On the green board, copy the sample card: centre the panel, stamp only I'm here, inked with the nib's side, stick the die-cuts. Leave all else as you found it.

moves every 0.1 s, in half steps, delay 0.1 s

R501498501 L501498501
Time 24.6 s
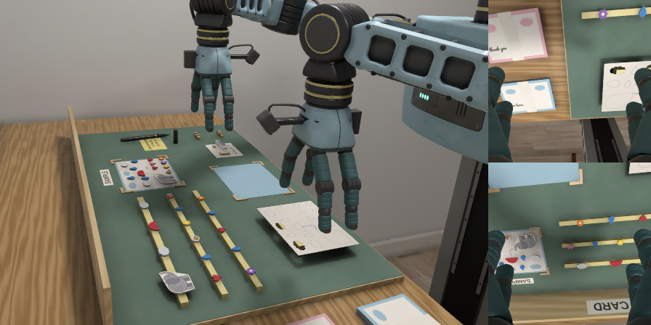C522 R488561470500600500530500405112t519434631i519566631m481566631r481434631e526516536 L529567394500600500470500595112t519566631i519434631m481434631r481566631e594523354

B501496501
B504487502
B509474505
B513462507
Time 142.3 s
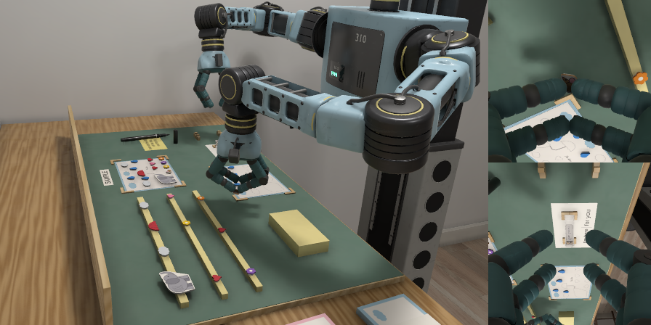C522 R486577555510597476593499538028t519478631i519522631m481522631r481478631e522529632 L506598469500600506401499512003t519509609i519490609m481493608r481507608e555547409

L569502640e441514560
L567514635e441522571
L563530626
L551540598
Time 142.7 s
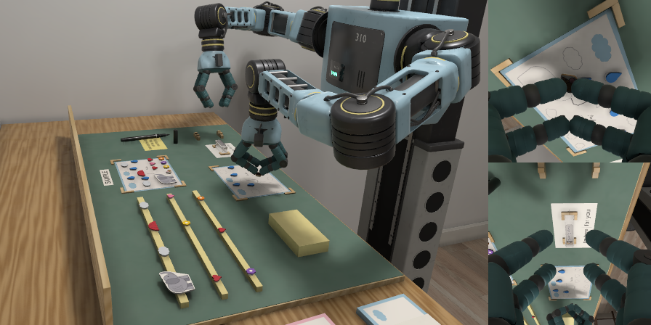C522 R486577555510597476593500538028t519478631i519522631m481522631r481478631e522529632 L516599490500600506401500512003t519509609i519490609m481493608r481507608e547549417

L536540564
L519526532
hold
hold
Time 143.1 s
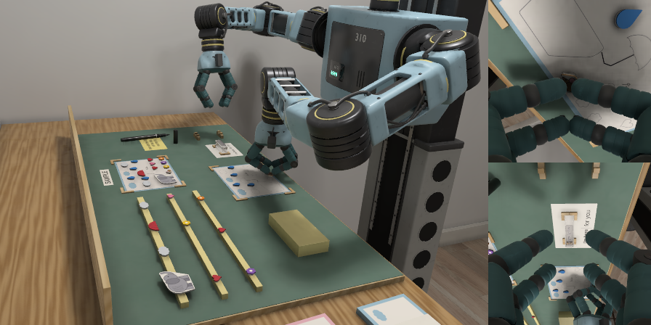C522 R486577555510597476593500538028t519478631i519522631m481522631r481478631e522529632 L522606503501600506401500512003t519509609i519490609m481493608r481507608e542554426

L503500500
hold
L501502499500498500500
L500504500500496500500t500498499i500504497
L497510500500494500500
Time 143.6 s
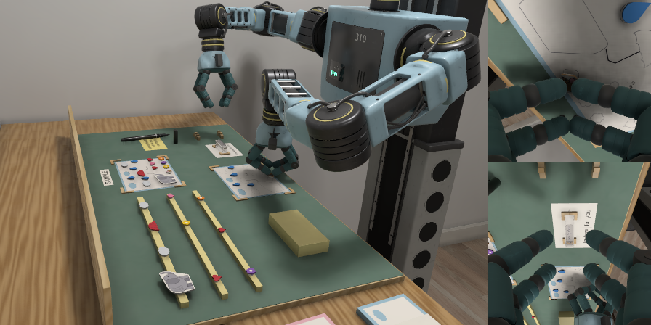C522 R486577555510597476593500538028t519478631i519522631m481522631r481478631e522529632 L523606504501600507401500512003t519509609i519490609m481493608r481507608e542554426

L499510501
L500510500
hold
hold
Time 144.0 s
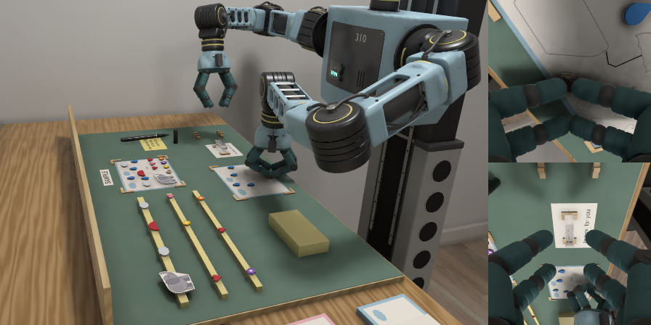C522 R486577555510597476593500538028t519478631i519522631m481522631r481478631e522529632 L522608504501600507400500510003t519509609i519490609m481493608r481507608e542555427

L501502499t500499499i500503498
L501500499t500499500i500501500m500501500
L501494499t500501500i500499500m500499500r500501500
L501490499t500504500i500496500m500496500r500504500
L493488502504502501500t500506500i500494500m500494500r500506500
L486492503508504500500i500496500m500493500r500507500
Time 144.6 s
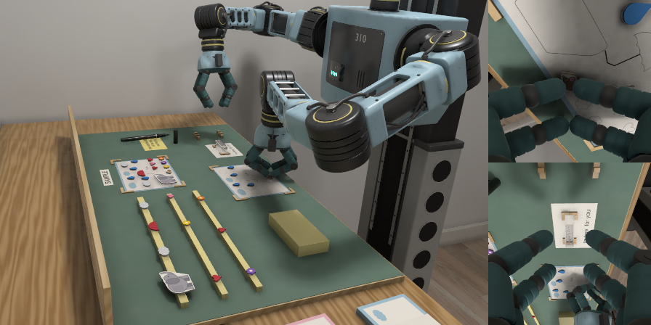C522 R486577555510597476593500538028t519478631i519522631m481522631r481478631e522529632 L522607504501600507400500510007t519511609i519488609m481491608r481509608e542555427

L486502503
L492510500r500503501
L499512499m500499501
hold
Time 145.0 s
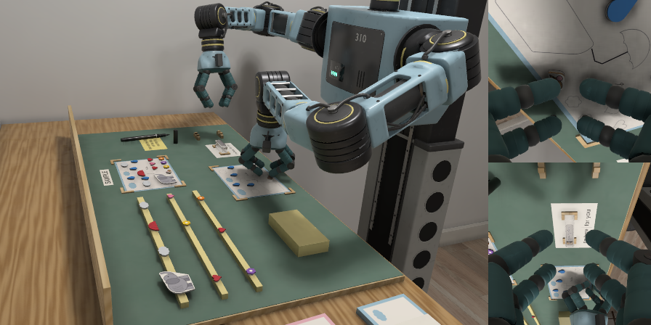C522 R486577555510597476593500538028t519478631i519522631m481522631r481478631e522529632 L519607505501599510401500511013t519515609i519486608m481485609r481514609e543555426

L503498500i500499501
L500488497
L497476489i500498503
L489466473i500499501
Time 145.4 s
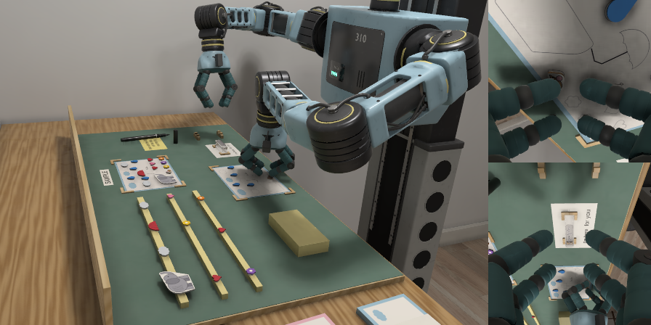C522 R486577555510597476593499538028t519478631i519522631m481522631r481478631e522529632 L519606504501599510401500511014t519515609i519485609m481485609r481515609e543555426

L470458441500498500500
L452458408500494500500
L437468383500486500500
L433482370500478500500
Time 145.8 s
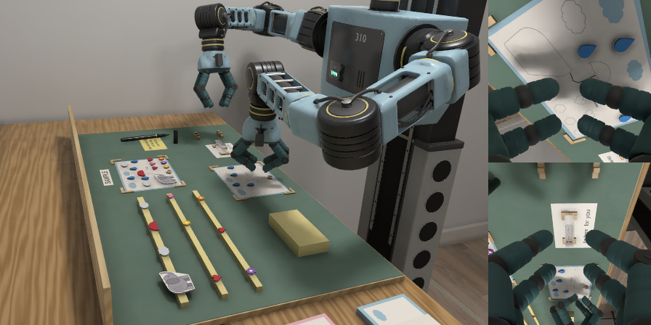C522 R486577555510597476593500538028t519478631i519522631m481522631r481478631e522529632 L513600494501599510400500509014t519515609i519484609m481485609r481515609e545551421

L430492368499474501500
L428498366497472500500
L428498366497472500500
L428500366499472501500
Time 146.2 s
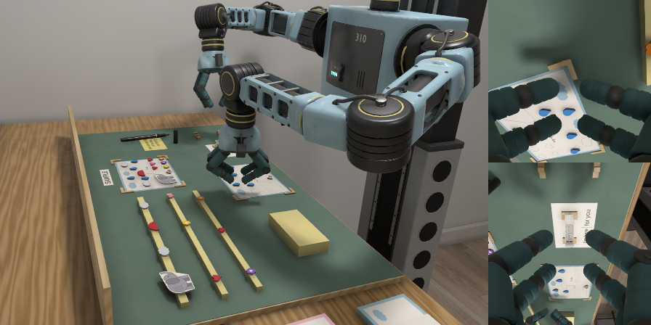C522 R486577555510597476593500538028t519478631i519522631m481522631r481478631e522529632 L499598468500599510400501492014t519515609i519484609m481485609r481515609e554547409

L430500365499472501500
L430500365499472501500
L428500366499472501500
L430500368499472501500
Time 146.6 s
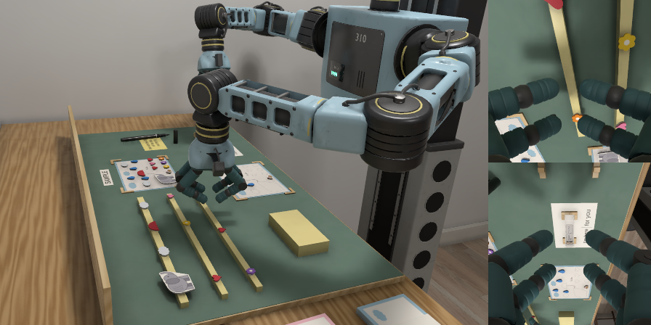C522 R486577555510597476593500538028t519478631i519522631m481522631r481478631e522529632 L486598445498599510403501476014t519515609i519484609m481485609r481515609e557545407

L430504370499474501500
L434508374499478501500
L446514400
L463516429
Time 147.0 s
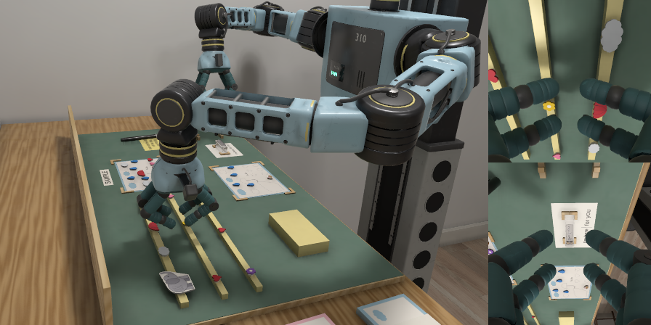C522 R486577555510597476593500538028t519478631i519522631m481522631r481478631e522529632 L476599425497599511407501464014t519515609i519484609m481485609r481515609e554543408

L481512462
L493506485
hold
hold
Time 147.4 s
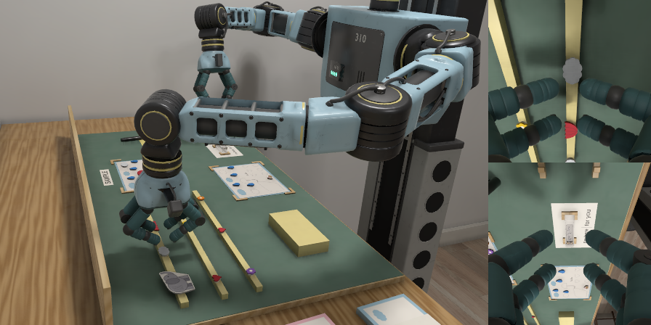C522 R486577555510597476593500538028t519478631i519522631m481522631r481478631e522529633 L472601418497599510407501462014t519515609i519484609m481485609r481515609e551543411

hold
L501508501t500502500i500499500m500498500r500502500
L500516500499498501500
L500522500r500502500
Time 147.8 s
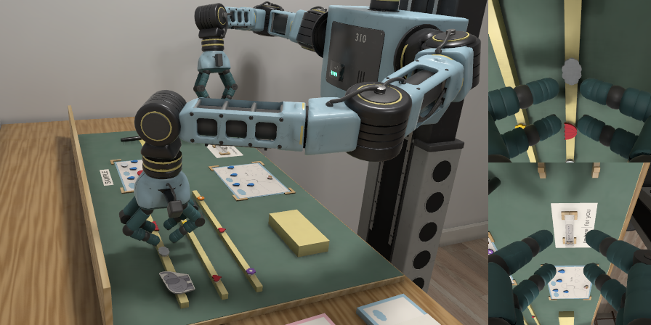C522 R486577555510597476593500538028t519478631i519522631m481522631r481478631e522529632 L472602418496599509407500462016t519516609i519484609m481484609r481516609e551544411

L500522500
hold
L501508501
hold
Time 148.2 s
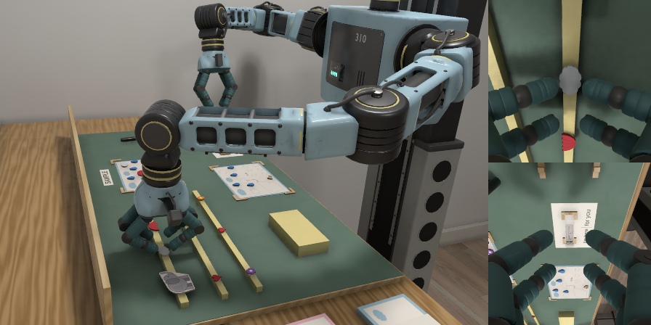C522 R486577555510597476593500538028t519478631i519522631m481522631r481478631e522529632 L472605418496599509408500462017t519517609i519484609m481483609r481517609e550545412

hold
L503498500
Lt500495500i500505500m500505500r500495500
hold
Lt500495500i500505500m500505500r500495500
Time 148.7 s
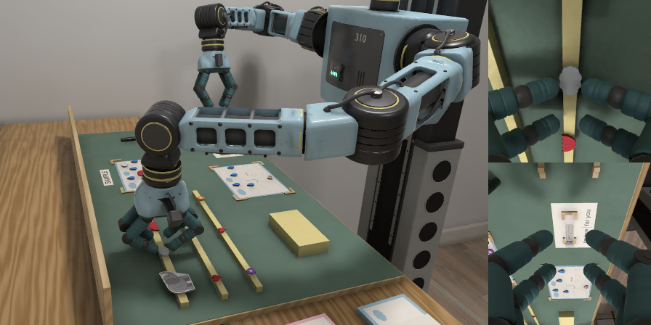C522 R486577555510597476593500538028t519478631i519522631m481522631r481478631e522529632 L472605418496600509408500462014t519515609i519485609m481485609r481515609e550545412

Lt500499500i500505500m500505500r500495500
Li500500499m500505500r500495500
Lm500505500r500495500
Lm500505500r500495500
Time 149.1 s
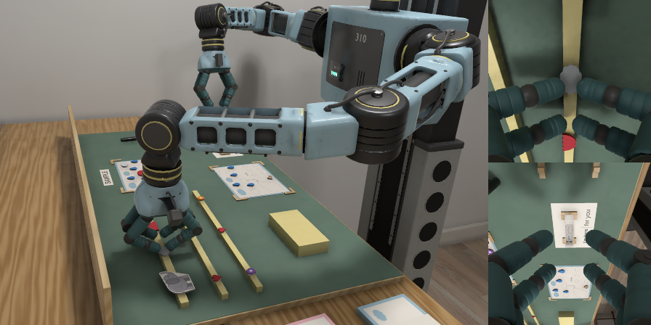C522 R486577555510597476593500538028t519478631i519522631m481522631r481478631e522529632 L472605418496600509408500462008t519513609i519488609m481492609r481509609e550545412

Lt500499499i500502499m500501499r500499499
Lt500497498i500505498m500502497r500498497
Lm500502497r500498497
L504496501
L509482508
L516468524
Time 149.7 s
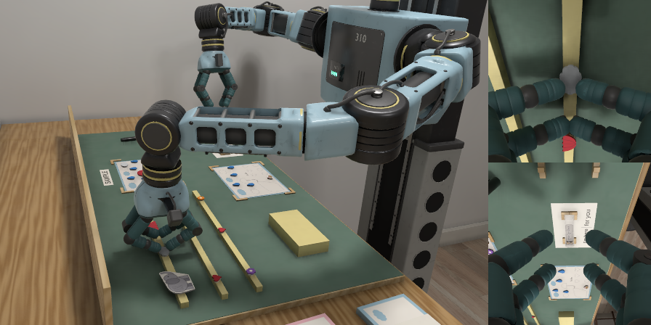C522 R486577555510597476593500538028t519478631i519522631m481522631r481478631e522529632 L472605418496600509408500462007t519512609i519489609m481493608r481507608e550545412

L538460561
L559464600
L578476629
L584488641
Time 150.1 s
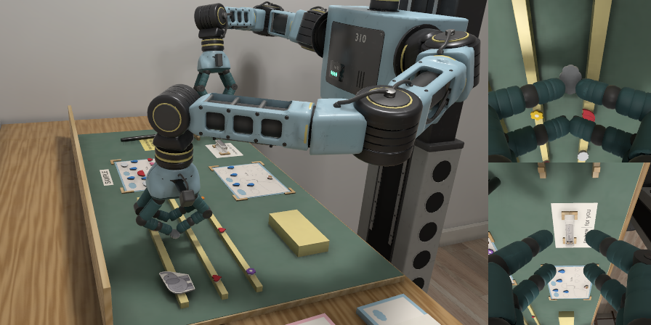C522 R486577555510597476593499538028t519478631i519522631m481522631r481478631e522529633 L477600427495600509408499462007t519512609i519489609m481493608r481507608e555544408

L586496645
L587498646503498497500
L587500646
L589502645
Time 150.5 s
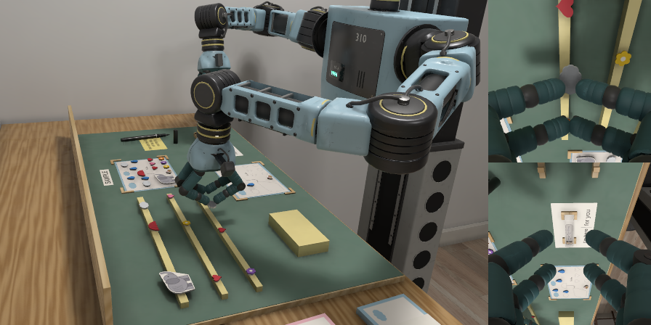C522 R486577555510597476593499538028t519478631i519522631m481522631r481478631e522529632 L491598452495600508408498461007t519512609i519489609m481493608r481507608e558546406

L586514642
L581526635e466524536
L564538607
L546542574
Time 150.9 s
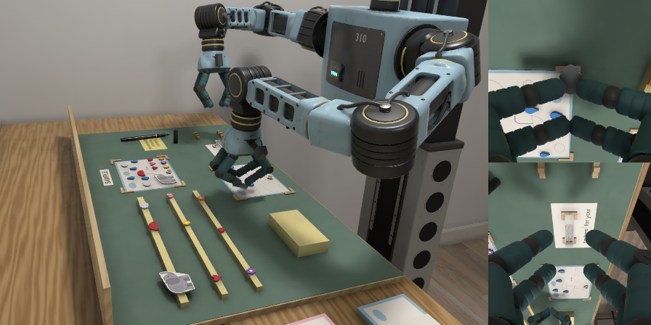C522 R486577555510597476593500538028t519478631i519522631m481522631r481478631e522529632 L507601479496600508408499460007t519512609i519489609m481493608r481507608e552551412

L525532540
hold
hold
hold
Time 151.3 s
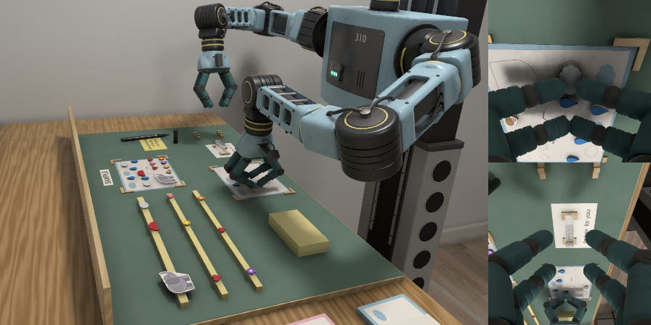C522 R486577555510597476593500538028t519478631i519522631m481522631r481478631e522529632 L511606486496600509408500461007t519512609i519489609m481493608r481507608e551553415

hold
L501504499
L501508499
L501510499
L501508499
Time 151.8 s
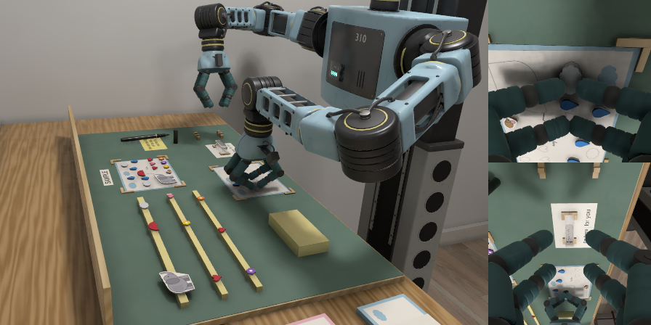C522 R486577555510597476593500538028t519478631i519522631m481522631r481478631e522529632 L511607486496600509408500461007t519512609i519489609m481493608r481507608e551553415

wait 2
Lt500498499i500503498m500501499r500499499
L503498500t500499500i500501500m500501500r500499500
L503494500t500501500i500499500m500499500r500501500
L500488500t500504500i500496500m500497500r500503500
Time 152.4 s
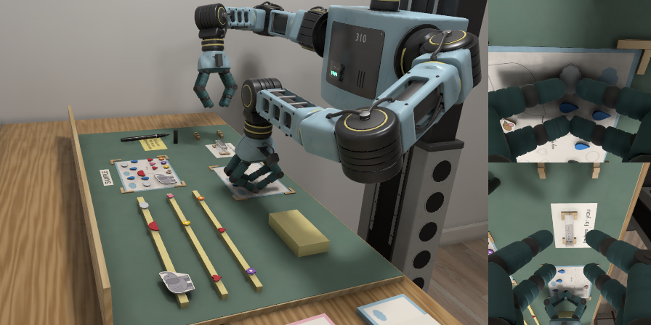C522 R486577555510597476593500538028t519478631i519522631m481522631r481478631e522529632 L511607486496600509408500461007t519512609i519489609m481493608r481507608e551554415

L490490493t500506500i500494500m500494500r500506500
L483494486t500503500i500495500m500492500r500508500
L485504486t500501500m500493501r500507501
L493510493m500495501
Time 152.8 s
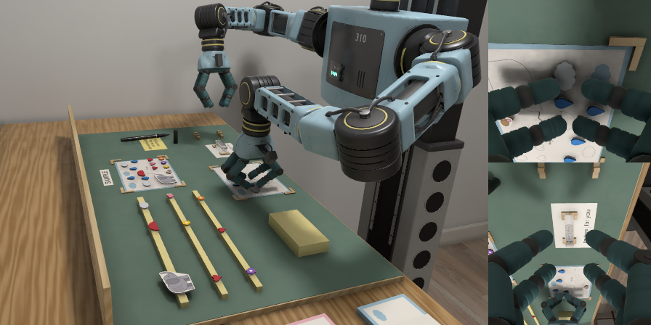C522 R486577555510597476593500538028t519478631i519522631m481522631r481478631e522529632 L509606485496600509408500461016t519517609i519484609m481489608r481511608e551553415

L500512497
hold
L501498499
L498488496i500499502
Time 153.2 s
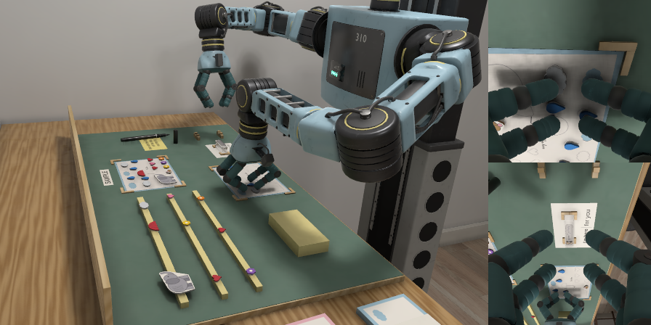C522 R486577555510597476593500538028t519478631i519522631m481522631r481478631e522529632 L508607484496600509408500461016t519516609i519484607m481484609r481516609e551553415

L491476489
L480464475
L452456446501500501500r500501500
L424456417
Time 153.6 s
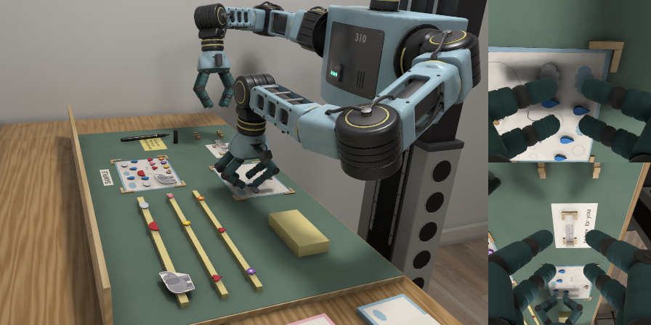C522 R486577555510597476593499538028t519478631i519522631m481522631r481478631e522529632 L506604483496600509408500461017t519516609i519483609m481484609r481516609e551552414

L404470392501500501500
L395484384503502503500
L392494381503502503500
L392498381503502503500
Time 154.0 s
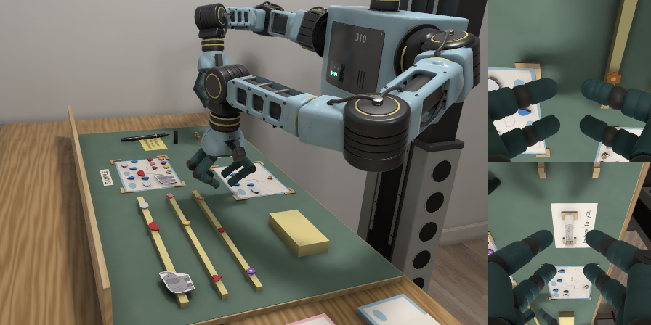C522 R486577555510597476593500538028t519478631i519522631m481522631r481478631e522529632 L489598464496599511408501461017t519516609i519483609m481484609r481517609e551546412

L392502381
L396506385502500504500
L417512407
L442516434
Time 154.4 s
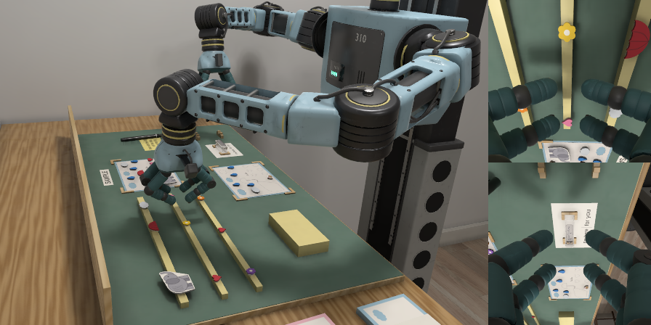C522 R486577555510597476593500538028t519478631i519522631m481522631r481478631e522529632 L470599444496599513408501462017t519516609i519483609m481484609r481517609e545544417

L469512463
hold
hold
hold
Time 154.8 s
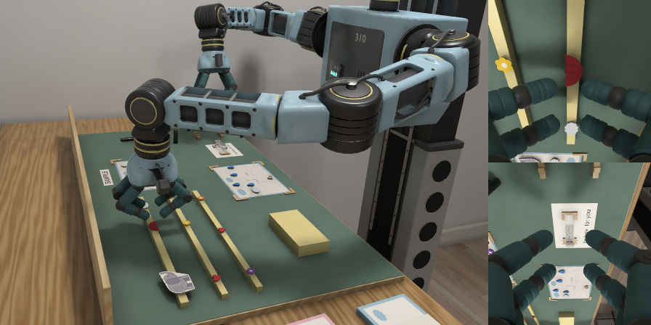C522 R486577555510597476593500538028t519478631i519522631m481522631r481478631e522529633 L464601438495599513408501462017t519516609i519483609m481484609r481517609e543544420

hold
L501508499
L501516499
L500522500
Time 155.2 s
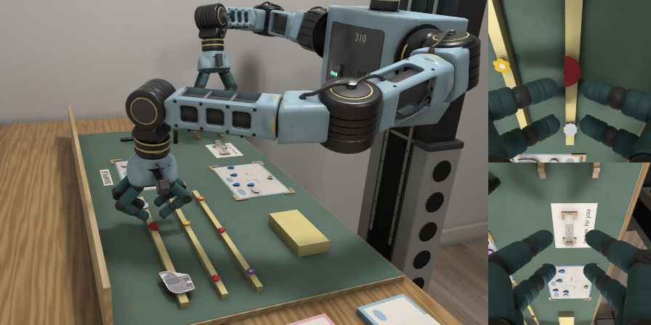C522 R486577555510597476593500538028t519478631i519522631m481522631r481478631e522529632 L464602437495599513408500462017t519516609i519483609m481484609r481517609e543544420

L500522500
hold
hold
hold
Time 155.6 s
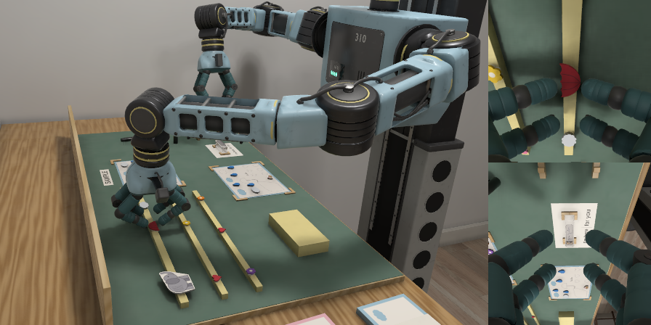C522 R486577555510597476593500538028t519478631i519522631m481522631r481478631e522529632 L464605438495599513408500462017t519516609i519483609m481484609r481517609e543545421

L503500500
hold
Lt500495500i500505500m500505500r500495500
hold
Lt500495500i500505500m500505500
Lt500495500i500505500m500505500r500495500
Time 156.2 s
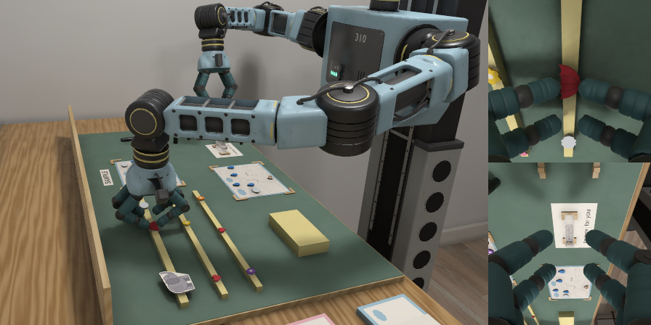C522 R486577555510597476593500538028t519478631i519522631m481522631r481478631e522529632 L464605438495599513408500462011t519513609i519486609m481487609r481514609e543545421

Lt500501500i500505500m500505500r500495500
Li500500499m500505500r500495500
Lm500505500r500495500
Lt500499500i500501499m500502500r500497500
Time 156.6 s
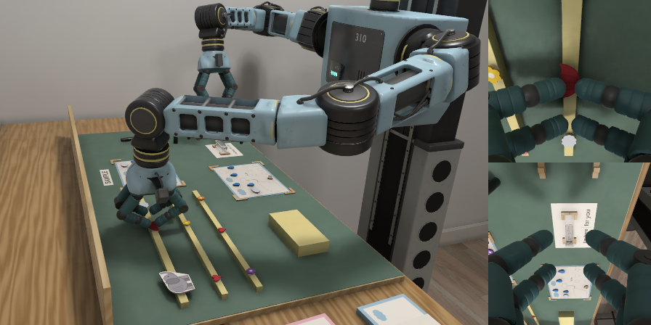C522 R486577555510597476593500538028t519478631i519522631m481522631r481478631e522529632 L464605438495599513408500462006t519512609i519490609m481492609r481509609e543545421

Lt500497499i500504498m500501498r500499498
Lm500502498r500499498
L504498501r500498498
L509484505i500505498m500502498
L518468519
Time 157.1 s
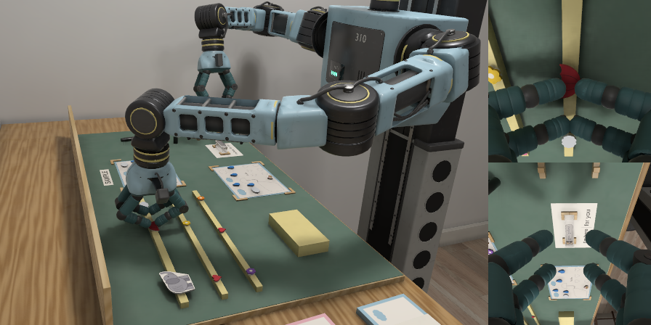C522 R486577555510597476593500538028t519478631i519522631m481522631r481478631e522529632 L464605438495599513408500462006t519511609i519489609m481494608r481507608e543545421

L540460554i500504498
L563464590
L581476615
L588488628
